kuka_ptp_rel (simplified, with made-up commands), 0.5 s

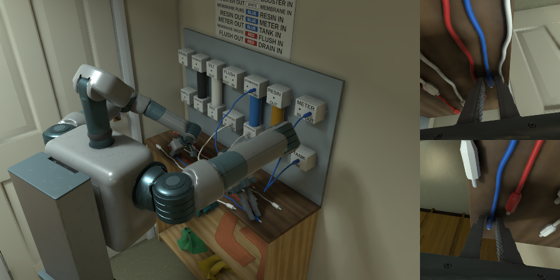R joints 93 17 -129 97 -88 91 5, 525 -241 18, -17 -61 -77, 96 -27 0, 22. L joints 88 25 -120 85 -116 89 -38, 688 319 21, 17 62 -77, -96 28 1, 21. Torso joints 711. Base. Camera -459 -746 1042, 69 50 -52, 58 -81 -2

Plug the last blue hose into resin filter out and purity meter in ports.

R: PTP_REL {A1 -0.11, A2 -0.04, A3 0.01, A4 -0.17, A5 -0.02, A6 0.01, A7 -0.12}
R: GRIP(0.0)
L: PTP_REL {A1 -0.01, A2 0.00, A3 0.02, A4 -0.24, A5 0.12, A6 -0.07, A7 -0.26}
L: GRIP(0.5)
